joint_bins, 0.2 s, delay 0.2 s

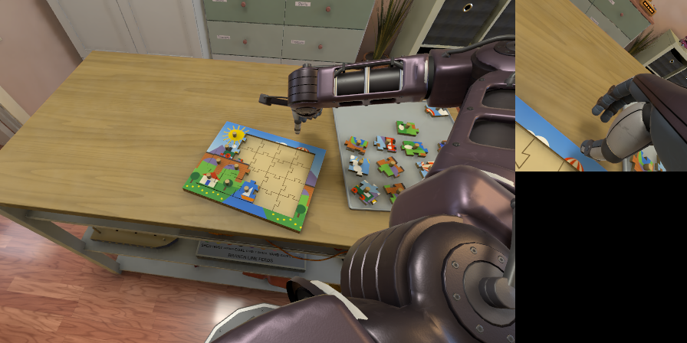R joints 104 78 -122 118 45 -78 104, 435 -395 80, 0 -1 -100, 60 -80 1, 31, tips 12 17 105, 20 61 106, 5 61 105, -9 34 56, -18 33 50. Torso joints 624. Base. Head -34 55. Camera 110 -44 534, 47 -32 -82, -57 -82 0

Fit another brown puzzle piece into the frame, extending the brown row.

127 155 134 125 126 133 111 98 128 128 128 128 128 128 128 128 128 128 128 128 128 128 128 128 128 128 128 128 128
